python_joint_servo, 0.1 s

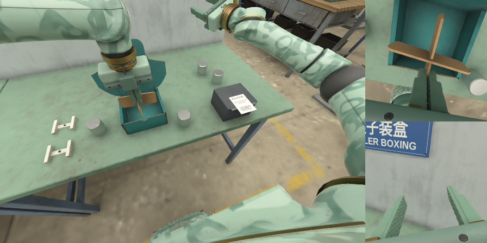R joints 80 54 -58 89 29 -16 34, 756 -302 273, 95 31 5, 28 -90 34, 62. L joints 124 10 -105 89 139 -95 101, 507 4 128, 1 0 -100, -2 -100 0, 2. Torso joints 218. Base. Head -20 54. Camera 189 -25 421, 55 -20 -81, -34 -94 0
right.servo_j([1.404, 0.946, -1.013, 1.548, 0.507, -0.285, 0.593])
right.gripper.move(0.062)
left.servo_j([2.172, 0.183, -1.840, 1.554, 2.430, -1.656, 1.768])
left.gripper.move(0.002)
torso.move(0.218)
base.move(0.000, 0.000, 0.000)
head.move(-0.348, 0.944)

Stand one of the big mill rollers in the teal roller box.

right.servo_j([1.486, 0.902, -1.108, 1.479, 0.817, -0.611, 0.673])
left.servo_j([2.173, 0.183, -1.840, 1.553, 2.432, -1.657, 1.767])
left.gripper.move(0.000)
